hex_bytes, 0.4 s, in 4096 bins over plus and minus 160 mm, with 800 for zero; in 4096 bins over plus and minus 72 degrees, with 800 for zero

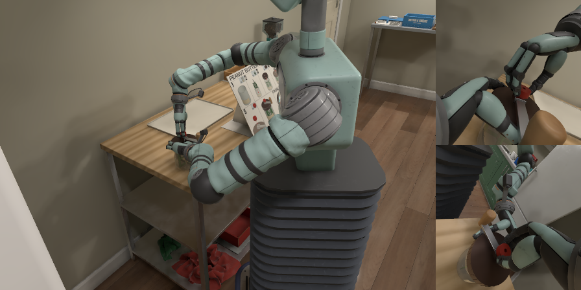R -159 633 1107, 0 100 2, -14 2 -99, 19, tips 12 23 104, 20 55 105, 5 55 105. L -160 675 1099, 7 37 93, 100 1 -7, 81, tips 13 17 99, 18 -92 102, 4 -91 104. Base. Camera 779, -2 53 85, 100 4 0

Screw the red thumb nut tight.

80A80280C812808D41F197FB7D780E7FE80E7FF807819800800800800800800800000800800800800800800800800800800800800
